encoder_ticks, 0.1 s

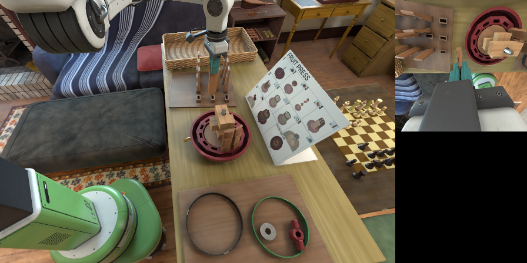R joints -59 83 93 115 -82 -90 -40, 716 8 276, 0 1 -100, -27 -96 -1, 8. Torso joints 551. Base. Camera 330 -452 705, 32 48 -82, 82 -57 -1
1380,2993,3106,3351,1115,1021,1589,8,551,0,0,2048

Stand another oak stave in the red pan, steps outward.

1433,2995,3078,3356,1102,996,1757,0,554,0,0,2048
